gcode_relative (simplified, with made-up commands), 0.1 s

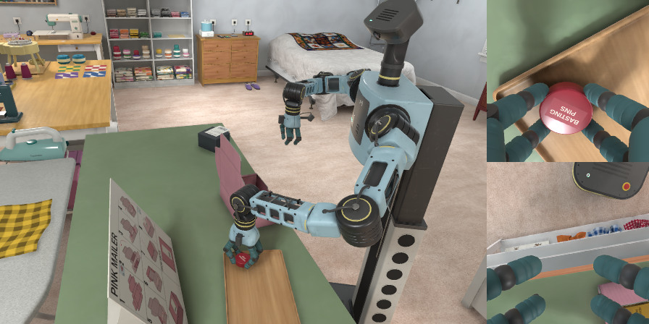R 327 -198 1029, 0 0 -100, -26 96 0, 37, tips 18 -27 111, 19 27 111, -19 26 111, -19 -26 111. L 441 335 885, -1 0 -100, -96 27 0, 29, tips 19 21 131, 19 -24 131, -19 -23 131, -19 20 131. Base. Camera 369 1104 1655, 10 -87 -49, -99 -13 4

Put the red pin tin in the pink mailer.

T2 G91 G1 X-14.4 Y-2.0 Z18.1 A0.0 B0.0 C-1.7 S13.8
